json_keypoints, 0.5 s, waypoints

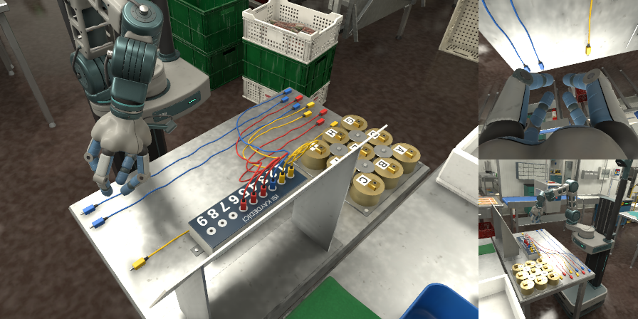R 460 -294 150, 4 -42 -91, 53 -76 37, 31, tips 0 -25 157, 25 0 158, 0 25 157, -25 0 157. Base. Camera 1009 -427 717, -53 46 -71, 66 75 -1
{"arm": {"points": [455.2, -244.1, 259.1, 446.1, -274.6, 140.6, 473.3, -313.3, 159.4], "thumb": [0.0, -25.1, 157.5], "index": [24.9, 0.0, 157.7], "middle": [0.0, 24.8, 157.2], "ring": [-24.7, 0.0, 157.4]}, "base": [0.0, 0.0, 0.000]}

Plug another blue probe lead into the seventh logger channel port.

{"arm": {"points": [415.7, -278.7, 177.5, 395.4, -335.1, 70.4, 430.3, -365.5, 92.1], "thumb": [0.0, -25.2, 157.5], "index": [24.8, 0.0, 157.7], "middle": [0.0, 24.1, 157.0], "ring": [-24.7, 0.0, 157.5]}}
